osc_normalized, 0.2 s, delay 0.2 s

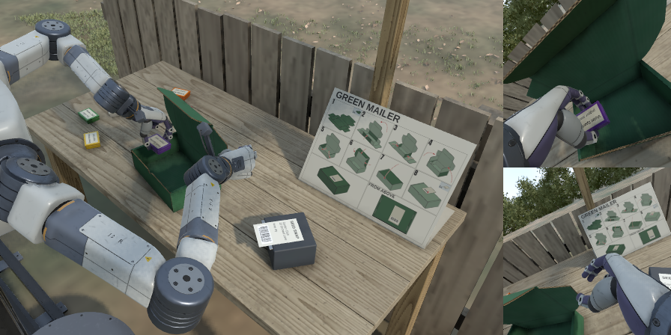R 573 -155 197, 31 79 -53, 93 -37 0, 32, tips 15 23 125, 23 70 125, 6 70 125, -10 40 66, -21 38 59. L 479 107 126, 0 0 -100, -99 -10 0, 45, tips 15 -16 124, 24 -76 126, 6 -76 125, -11 -42 56, -22 -42 51. Base. Camera 28 -958 956, 46 61 -64, 80 -61 -1

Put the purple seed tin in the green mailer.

[0.000, 0.000, 0.000, 0.000, 0.000, 0.000, 0.33, 0.000, 0.000, 0.000, 0.000, 0.000, 0.000, 0.000, 0.000, 0.000, 0.000, 0.000, 0.000, 0.000, 0.000, 0.000, 0.043, -0.162, -0.133, 0.001, -0.003, -0.060, 0.38, 0.000, 0.000, 0.000, 0.000, 0.000, 0.000, 0.000, 0.000, 0.000, 0.000, 0.000, 0.000, 0.000, 0.000, 0.000, 0.000, 0.000, 0.000]
